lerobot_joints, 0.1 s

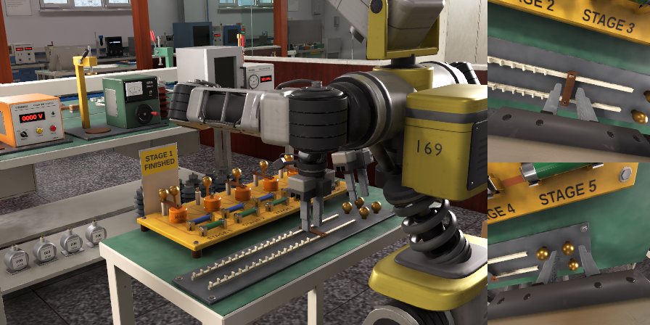R joints 59 62 -75 124 84 -94 60, 294 -236 38, -24 0 -97, 1 -100 0, 38. L joints 90 7 -110 117 -99 72 -69, 269 -20 28, 0 0 -100, 1 -100 0, 28. Torso joints 389. Base. Camera -460 820 483, 73 -63 -27, -66 -75 -3
{"right_j1.pos": 59.3, "right_j2.pos": 62.3, "right_j3.pos": -75.0, "right_j4.pos": 124.3, "right_j5.pos": 83.6, "right_j6.pos": -94.5, "right_j7.pos": 60.3, "right_grip.pos": 35, "left_j1.pos": 90.3, "left_j2.pos": 7.4, "left_j3.pos": -110.2, "left_j4.pos": 116.7, "left_j5.pos": -98.9, "left_j6.pos": 72.0, "left_j7.pos": -68.7, "left_grip.pos": 26, "t1.pos": 388.9, "forward.pos": 0.0, "left.pos": 0.0, "turn_left.pos": 0.0}

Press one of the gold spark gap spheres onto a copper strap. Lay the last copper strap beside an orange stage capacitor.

{"right_j1.pos": 59.4, "right_j2.pos": 62.1, "right_j3.pos": -77.4, "right_j4.pos": 123.5, "right_j5.pos": 82.3, "right_j6.pos": -92.5, "right_j7.pos": 59.9, "right_grip.pos": 35, "left_j1.pos": 89.3, "left_j2.pos": 7.1, "left_j3.pos": -111.2, "left_j4.pos": 116.0, "left_j5.pos": -100.2, "left_j6.pos": 71.3, "left_j7.pos": -68.7, "left_grip.pos": 26, "t1.pos": 389.3, "forward.pos": 0.1, "left.pos": 0.0, "turn_left.pos": 0.0}
